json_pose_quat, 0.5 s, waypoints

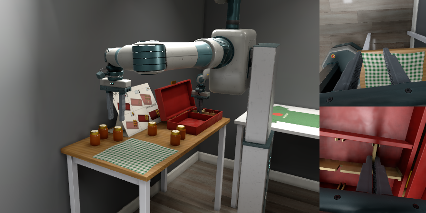R 385 -609 45, 1 0 -100, 99 -13 1, 4. L 427 450 300, 0 0 -100, 100 -4 0, 46. Base. Camera -277 1526 700, 41 -87 -26, -91 -42 1
{"right": {"position": [0.385, -0.609, 0.045], "rotation": [0.002, 0.752, 0.659, 0.001], "gripper": 0.004}, "left": {"position": [0.427, 0.450, 0.300], "rotation": [0.002, -0.721, -0.693, 0.001], "gripper": 0.046}, "base": [0.000, 0.000, 0.000]}

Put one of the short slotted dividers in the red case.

{"right": {"position": [0.384, -0.609, 0.044], "gripper": 0.022}, "left": {"position": [0.428, 0.450, 0.300]}}
